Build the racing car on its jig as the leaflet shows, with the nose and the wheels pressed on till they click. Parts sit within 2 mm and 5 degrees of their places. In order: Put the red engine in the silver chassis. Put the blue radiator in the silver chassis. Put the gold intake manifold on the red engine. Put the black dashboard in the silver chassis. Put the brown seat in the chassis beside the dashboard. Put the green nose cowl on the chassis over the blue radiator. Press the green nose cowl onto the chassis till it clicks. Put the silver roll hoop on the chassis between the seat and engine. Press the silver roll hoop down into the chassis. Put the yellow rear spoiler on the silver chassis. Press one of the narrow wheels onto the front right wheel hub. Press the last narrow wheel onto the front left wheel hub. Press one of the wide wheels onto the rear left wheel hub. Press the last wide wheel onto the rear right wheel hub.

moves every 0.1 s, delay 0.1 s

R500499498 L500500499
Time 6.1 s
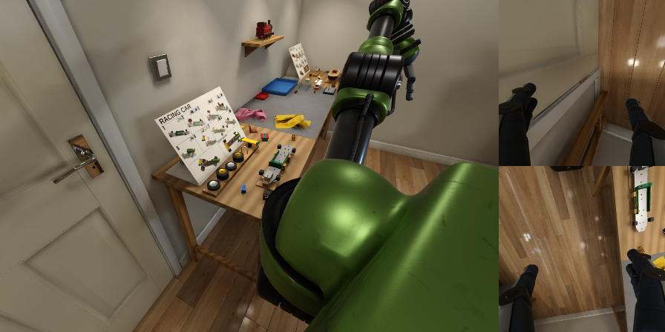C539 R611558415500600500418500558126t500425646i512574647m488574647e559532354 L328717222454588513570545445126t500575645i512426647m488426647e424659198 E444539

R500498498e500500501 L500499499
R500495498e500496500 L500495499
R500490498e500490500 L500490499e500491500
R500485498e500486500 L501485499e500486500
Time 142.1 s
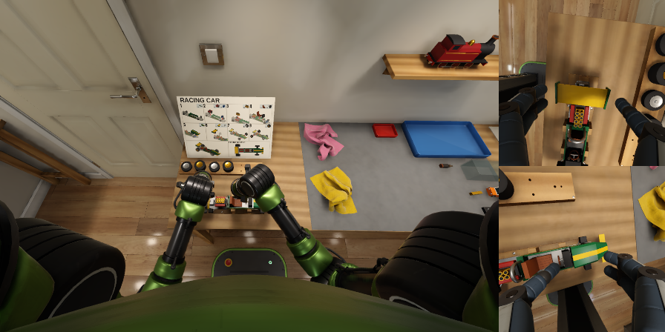C562 R502685315530593521595471493064t500459645i512540646m488540646e555656240 L453691316488599496497504600101t500559645i512442647m488441647e433652219 E500562

R481495516521471487500 L488493515492472477500
R481497515521470486500 L486499518491470476500
R481498515521470486500 L485502517491469476500
R482499514520469485500 L486503516490469477500t500500501
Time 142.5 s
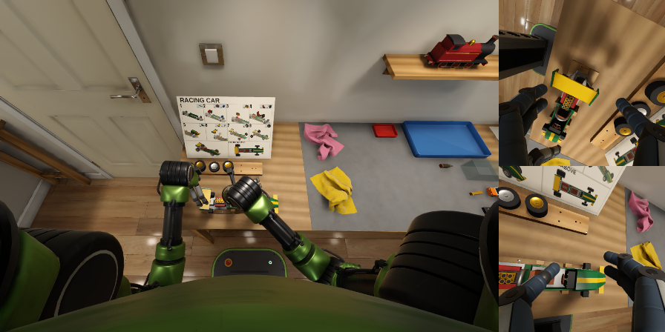C562 R495683322530578555587454517064t500459645i512540646m488540646e556656240 L449688321520597486467520592101t500560645i512442647m488441647e441654228 E500562

R483500514520469484500 L486503515490468478500
R484500514520469483500 L487503515490467478500
R484501515520470482500 L487504514489467479500
R484501515519470481500 L488504513488466479500
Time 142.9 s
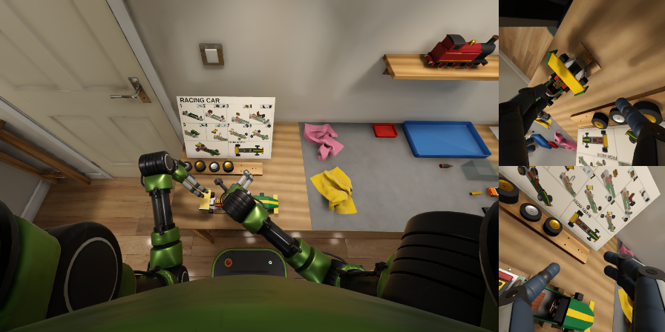C562 R489683328517555581565431533064t500459645i512540646m488540646e558655238 L445689327552585489443544569101t500560646i512442647m488441647e443655238 E500562

R484501515519469480500 L488505513488466480500
R484501515518469479500 L489505513488466480500
R485501516518469478500 L489505512487466480500
R485501516518469478500 L490504512486465480500
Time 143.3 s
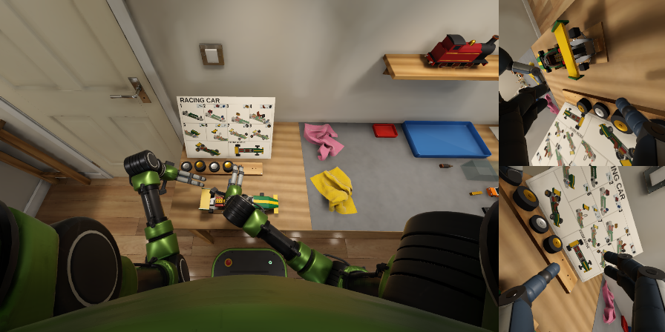C562 R482683334495533594531411533064t500459645i512540646m488540646e560655237 L441691332573568504435568533101t500560646i512442647m488441647e442656244 E500562

R485501517518469477500 L490505512485465481500
R485501517518470476500 L490505512484465481500
R485501517518470475500 L490505512483465481500
R484502517517470474500 L490505513482464481500
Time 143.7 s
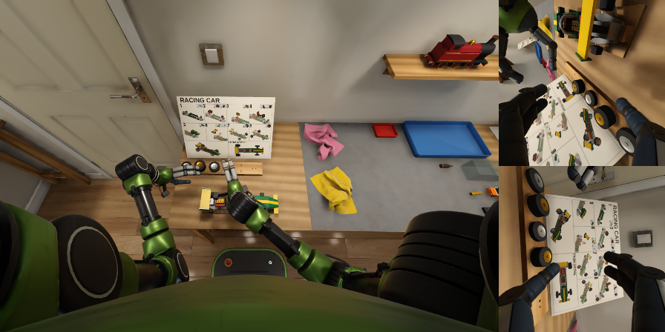C562 R476683341466519592493402517064t500459645i512540646m488540646e560655237 L438692338581551527449585492101t500560646i512442647m488441647e441656247 E500562

R484503518517470473500 L490504513481464481500
R484503519517470473500 L490504513480465481500
R484503519517471472500 L490504514480465480500
R483505519517471471500 L490505515479465480500
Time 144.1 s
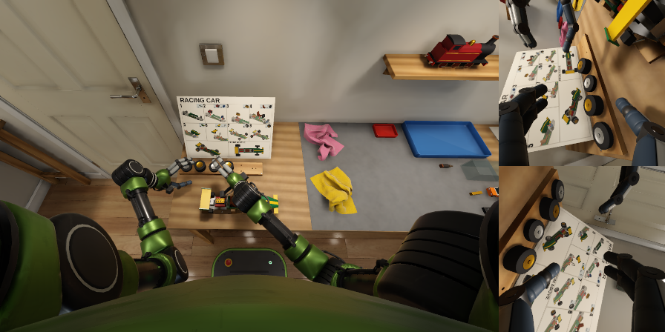C562 R469684348439517578460409488064t500459645i512540646m488540646e556656239 L434694343575542551482587454101t500560646i512442647m488441647e440656248 E500562

R483506519517472471500 L490505515477466480500
R483509519517472470500 L490505516476467480500
R484512518517472470500 L489505517475467479500
R486518515517473469500 L488505518474468478500
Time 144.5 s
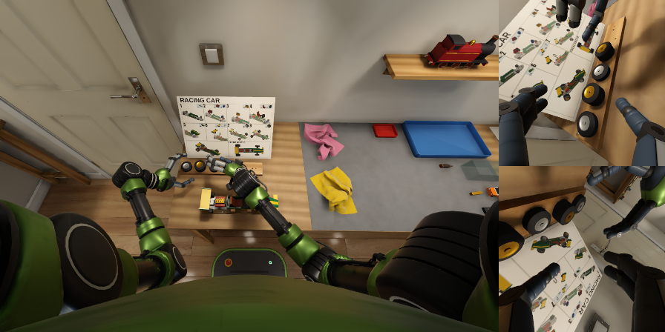C562 R463687355423528558441434453064t500459645i512540646m488540646e550656246 L430696350560543568527569433101t500560646i512442647m488441647e438655250 E500562

R489523512517474469500 L487505520474469478500
R492525509515476471500 L488505519475472479500
R494524507513479475500 L489506517478476481500
R496521504510484481500 L492509512483482485500
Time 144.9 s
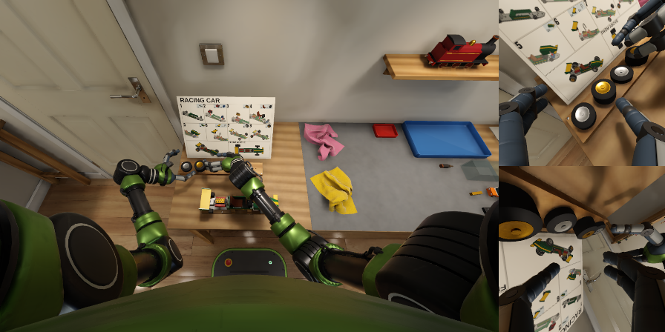C562 R458696359422548540442469424064t500459645i512540646m488540646e544655254 L425698357546552572566534434101t500560646i512442647m488441647e435655255 E500562

R498518501508490487500 L495511508487488489500
R499511500505494493500 L498509503493493494500
R500506498
hold
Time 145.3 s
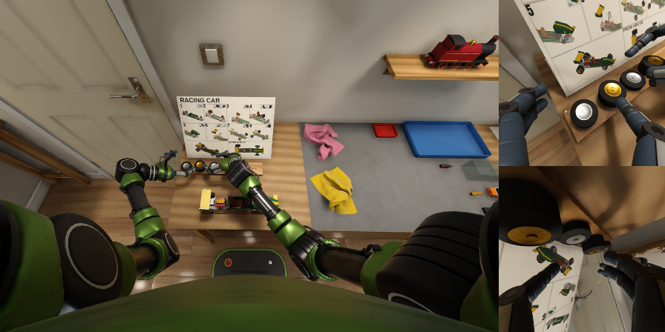C562 R457702360425557534449484415064t500459645i512540646m488540646e542654257 L423702360542557571579516440101t500560646i512442647m488441647e432654259 E500562

L501499499
hold
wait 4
L502499499
hold
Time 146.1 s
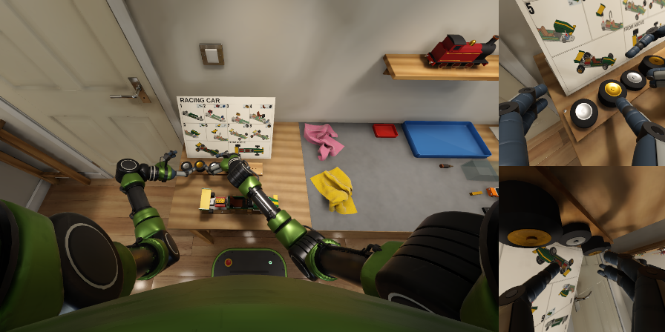C562 R457702359425557534449484415064t500459645i512540646m488540646e542654257 L423702360542557571579516441101t500560646i512442647m488441647e432654259 E500562

hold
hold
R501506499 Lt500497500i500504500m500503500
R502513499 Lt500489500i500512500m500511500
R502519499
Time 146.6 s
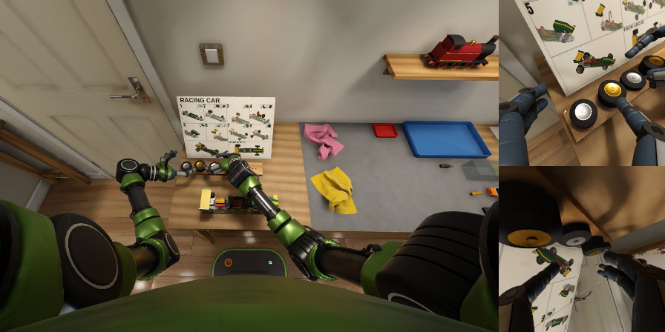C562 R457703359425557534449484415064t500459645i512540646m488540646e541654257 L424702360542557571579516441100t500559646i512443647m488442647e432654259 E500562

R501522499 Lt500491500i500505500m500510500
R501520499 Li500503500m500504500
R501515499 Lt500497500i500504500m500502500
R501508499 Lt500486499i500513500m500510500
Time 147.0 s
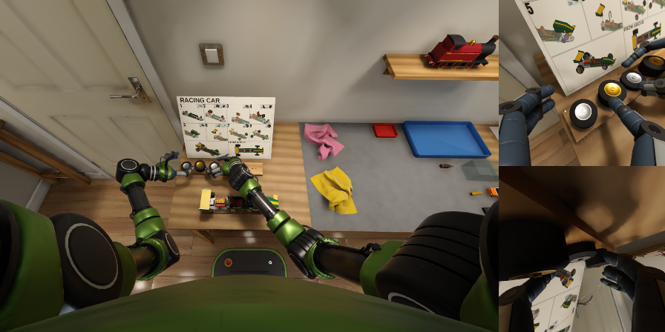C562 R458710359425557534449484415064t500459645i512540646m488540646e541653258 L424702360542557571579516441079t500548646i512452647m488453647e432654259 E500562

Lt500495500i500504500m500504500
Lt500502500i500498500m500499500
Lt500507500
hold
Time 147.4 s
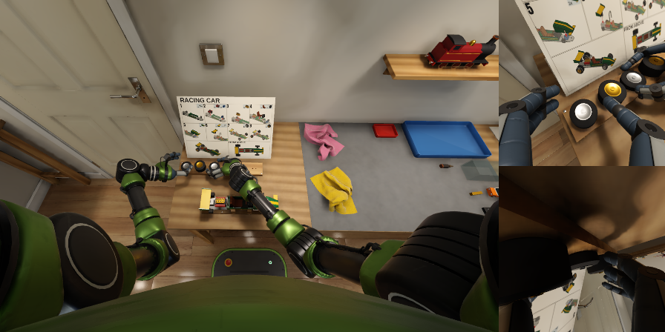C562 R458712359425557534449484415064t500459645i512540646m488540646e540653259 L424702360542557571579516441067t500542646i512458647m488458647e432654259 E500562

Rt500504500i500496500m500496500
Rt500512500i500488500m500488500
Rt500512500i500488500
Rt500503500i500498500m500498500
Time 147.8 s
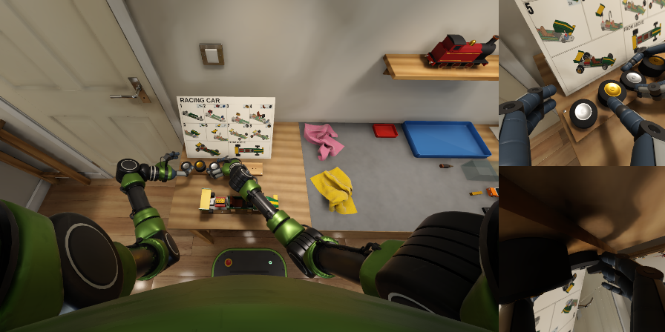C562 R458713359425557534449484415052t500465646i512534647m488534646e540653259 L424702360542557571579516441075t500547646i512455647m488454647e432654259 E500562

Rt500514496i500489498m500490498
Rt500527490i500478494m500481495
R501497499t500535485i500471491m500473492
R501487498498501503500t500532486i500470490m500481493
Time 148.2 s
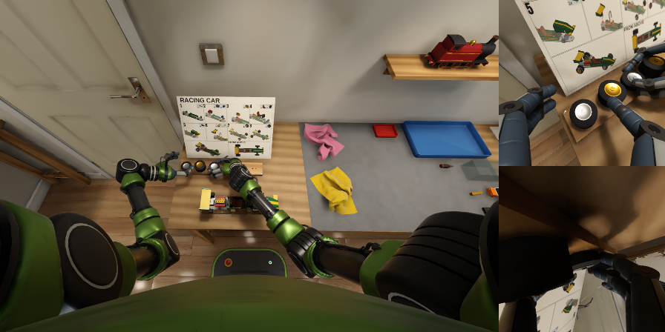C562 R458712360425557534449484415038t500471644i512533647m488519643e540653259 L424702360542557571579516441075t500547646i512455647m488454647e432654259 E500562

R502476496495504506500t500533486i500465488m500487495
R506469492489509514500t500528490i500465489m500497500
R512468487484514522500t500522493i500467491m500502502
R519474483479519528500t500518495i500468492m500505503
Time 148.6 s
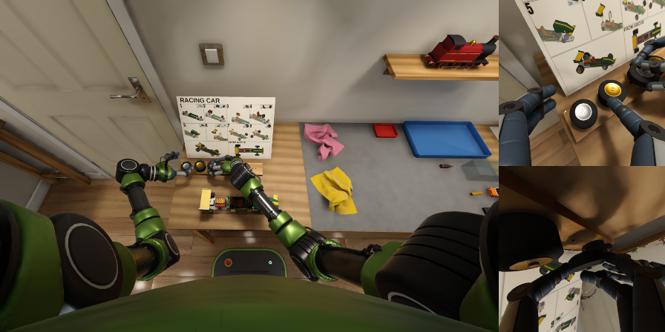C562 R459704358422552535446472421027t500478642i512538647m488504638e542654257 L424702360542557571579516441075t500547646i512455647m488454647e433654259 E500562

R523480479477521530500t500514496i500470493m500506503
R525485475476523531500t500511497i500473494m500506503
R525488471476523531500t500509498i500476495m500505502
R524489469476523531500t500507498i500477495m500504501
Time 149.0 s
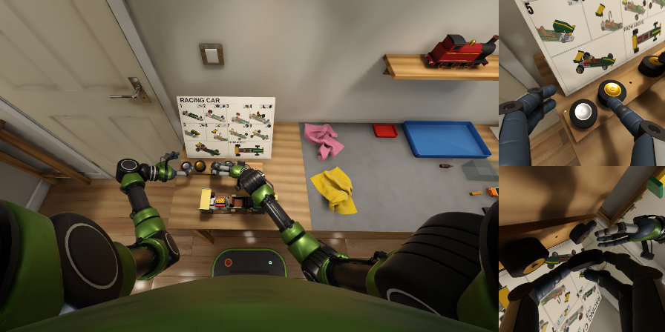C562 R466697351417532546446433449031t500476644i512538647m488510642e550656247 L423702360542557571579516441075t500547646i512455647m488454647e432654259 E500562

R522489468476522531500t500506499i500479496m500507502
R521488469476522531500t500506499
R521489469476523531500t500510498i500476495m500504501
R522490468476523530500t500513496m500499500
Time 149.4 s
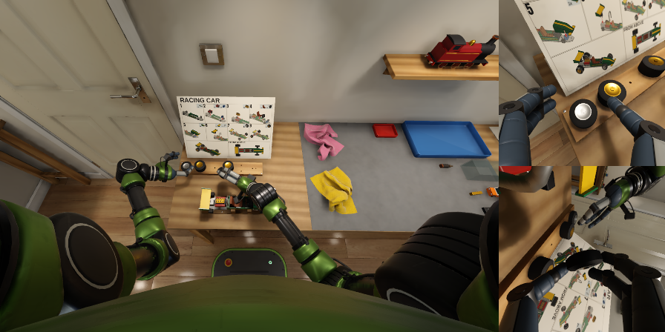C562 R474693340423516562469406487036t500472645i512535647m488517644e558655234 L423702360542557571579516441075t500547646i512455647m488454647e432654259 E500562

R524492468476523530500t500514496i500476494
R525493467476523530500i500477495
R524495466476522531500t500513497i500480496
R522498465475522531500t500512497m500501500
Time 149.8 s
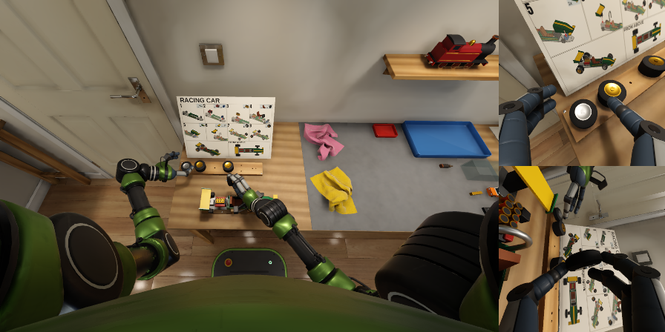C562 R483690329439511578507402520035t500473645i512534647m488515643e568652222 L423702360542557571579516441075t500547646i512455647m488454647e432654259 E500562

R520501464474521532500t500511497i500481496
R519505465474520532500t500510498m500502501
R518508467473520532500i500480496
R518510472473521530500i500479495
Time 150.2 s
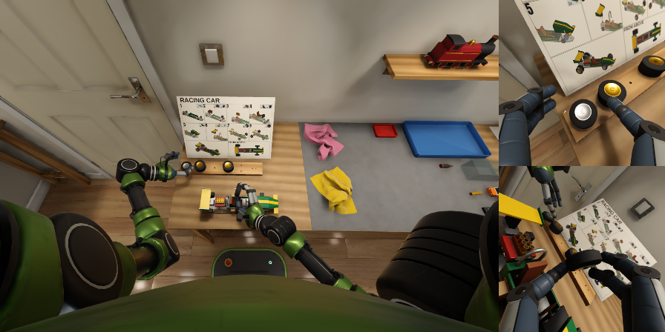C562 R490691317456517588551424540036t500472645i512534647m488516644e578647213 L423702360542557571579516441075t500547646i512455647m488454647e432654260 E500562

R518510477472521529500
R519509484472521527500i500483496m500501500
R519507489471521527500t500510497
R515503490471520528500t500510498i500484497m500502500
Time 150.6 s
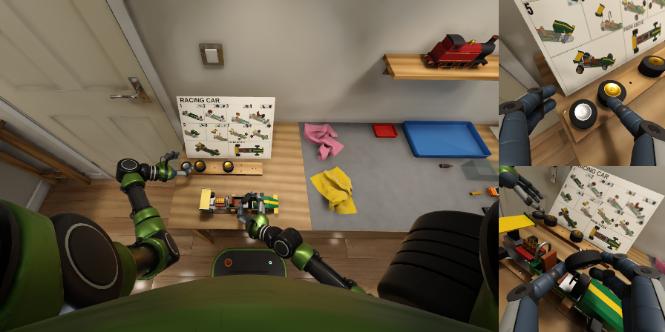C562 R497695310471535589583464542037t500472646i512534647m488517644e586643209 L423702360542557571579516441075t500547646i512455647m488454647e432654260 E500562

R512500488471518530500i500483497
R509499483473515532500t500511497i500481496m500499500
R509501478474513533500t500513496i500480495
R514510472475514532500i500479495m500498499
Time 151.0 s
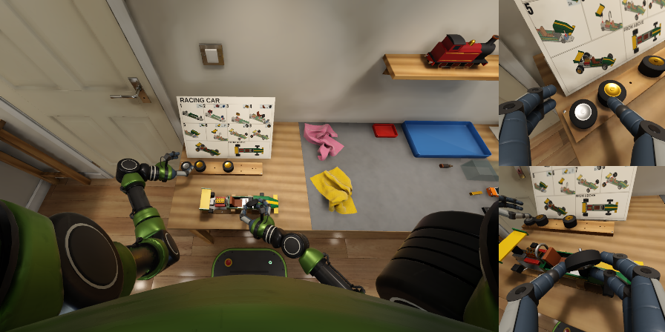C562 R501696304472555579596512526038t500471645i512534647m488518644e586640203 L423702360542557571579516441075t500547646i512455647m488454647e432654259 E500562

R521522468474516529500t500513497
R524532468474516524500t500512497i500480495
R523535473476515520500
R516529487482512516500
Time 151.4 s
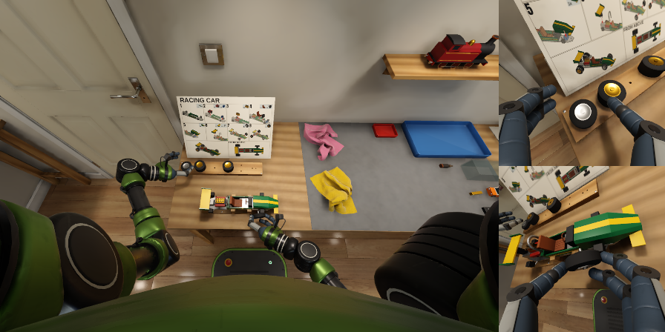C562 R508704293464567565588548499036t500472645i512534647m488517643e585635194 L423702360542557571579516441075t500547646i512455647m488454647e432654260 E500562

R509520501488508512500t500513497i500478495m500499500
R504510506493504507500t500514496
hold
Rt500513497i500479495
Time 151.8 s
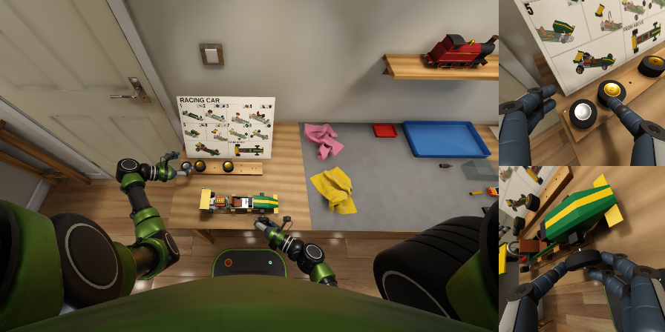C562 R511711293461571559579558483036t500472645i512534647m488516643e573636188 L423702360542557571579516441075t500547646i512455647m488454647e432654260 E500562

Ri500481496m500501501
hold
R500499500500501500500t500511497 Lt500497500i500503500m500503500
R499499501i500482496m500501500 Lt500495500i500505500m500504500
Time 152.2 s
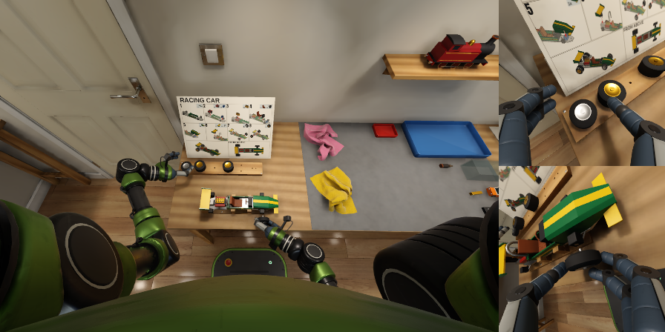C562 R511711293460571558579558483036t500472645i512534647m488517644e571636188 L423702360542557571579516441075t500547646i512455647m488454647e432654260 E500562

R499499501500502500500t500510498 Lm500504500
R498498502500503500500i500481496 Lt500496500
R498498501500503500500 Lt500486498i500510499m500511499
R499499501 Lt500499500i500501500m500502500
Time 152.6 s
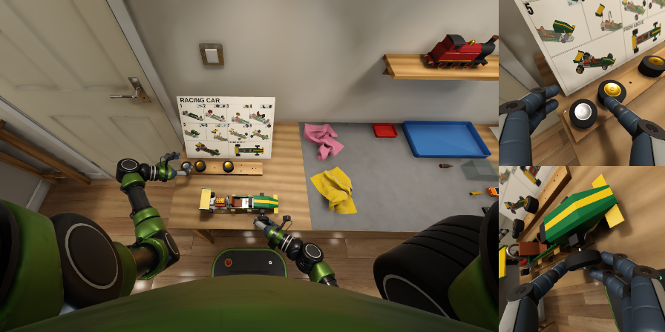C562 R511711293462571559579558480037t500471645i512534647m488517644e575636190 L423702360542557571579516441065t500541646i512459647m488458647e432654260 E500562

Lt500503500i500499500
hold
hold
Lt500501500
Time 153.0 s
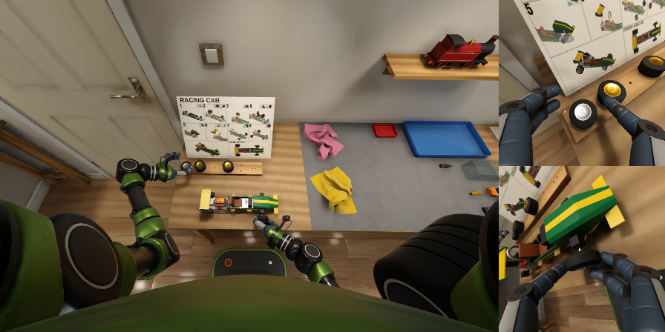C562 R511711294463571560578558479037t500471645i512534647m488517644e578636191 L423702360542557571579516441064t500541645i512461647m488460647e432654260 E500562

Li500499500
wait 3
R500499500501500500500
hold
R500499501
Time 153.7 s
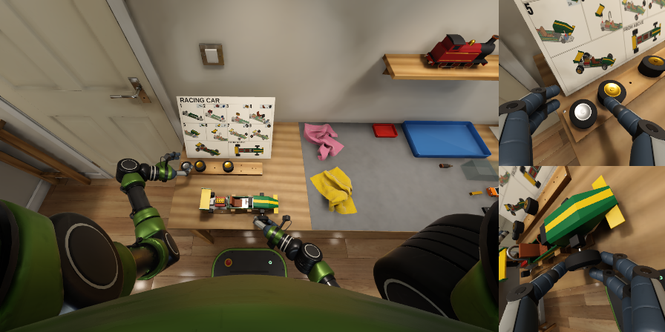C562 R511711294463571560578559480037t500471645i512534647m488517644e578636191 L423702360542557571579516441064t500542645i512460647m488460647e432654260 E500562

R500500502
R501500503
R501500504
R500500504
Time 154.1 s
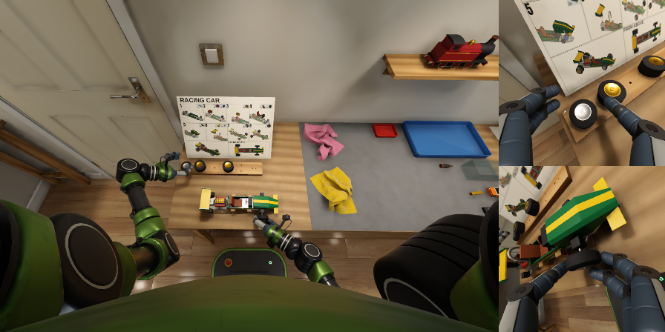C562 R511711295463570560578559480037t500471645i512534647m488517644e577637191 L423702360542557571579516441064t500542645i512460647m488460647e432654260 E500562

R500500505
R500500506
R500499506
R500500506
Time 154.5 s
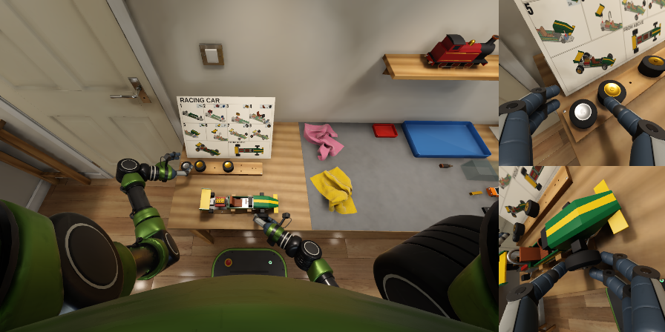C562 R511711297463570560578559480037t500471645i512534647m488517644e574637191 L423702360542557571579516441064t500542645i512460647m488460647e432654260 E500562

R500501506
R499502509
R498502511i500480495
R498502513
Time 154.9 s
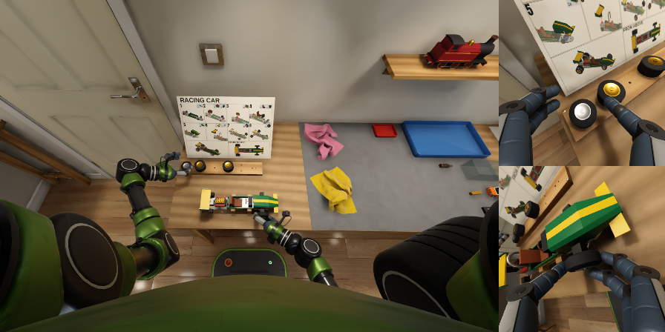C562 R511711298463571560579559480037t500472645i512534647m488517644e571638192 L423702361542557571579516441064t500542645i512460647m488460647e432654260 E500562

R498502513t500515495i500482496m500499500
R498502513t500517495i500480497m500497500
Rt500519494i500479496m500495500
Rt500523493i500476495m500492499
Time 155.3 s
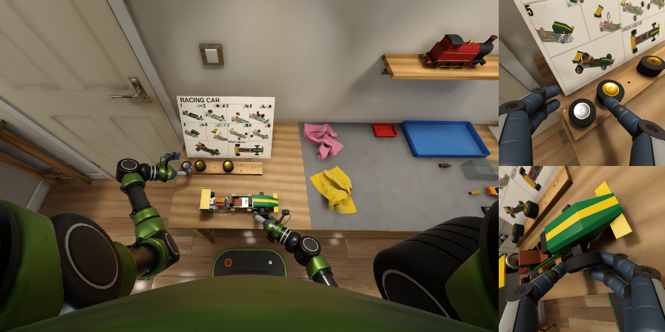C562 R511711300462571559579559480037t500472645i512534647m488518643e570639193 L423702361542557571579516441064t500542645i512460647m488460647e432654261 E500562

R500501508t500524492i500474494
R500500504
R501499500t500523492m500491498
R501499497
